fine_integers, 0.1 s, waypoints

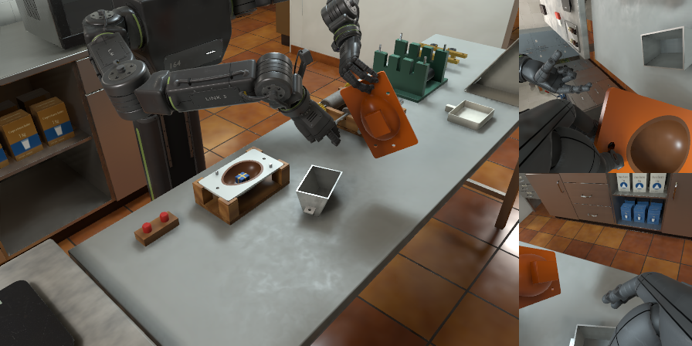R 598 3 255, -51 57 -65, 85 22 -47, 81, tips 13 -9 104, 20 83 106, 5 87 106, -8 34 55, -18 33 50. L 581 189 276, 78 25 -58, -19 97 16, 0, tips 17 -35 104, 18 -48 106, 7 -44 105, -10 -37 101, -22 -40 91. Base. Camera 1179 -634 761, -63 50 -59, 65 76 -4
59781,302,25477,-15629,-16577,-898,8060,1263,-856,10386,1974,8340,10610,544,8659,10570,-823,3425,5548,-1827,3262,5029,58146,18853,27580,-1243,21970,2894,0,1731,-3497,10400,1813,-4752,10619,703,-4373,10455,-1000,-3722,10086,-2221,-3981,9111,0,0,0

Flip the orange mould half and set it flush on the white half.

63016,1573,27134,-17266,-13251,-1048,8060,1271,-867,10408,1998,8671,10491,540,8678,10568,-824,3421,5484,-1788,3271,4950,57139,14655,28990,-2135,20752,-288,0,1595,-7801,7001,1517,-1564,8626,425,-3236,9678,-866,-2956,9595,-2220,-3903,9111,-25,36,2
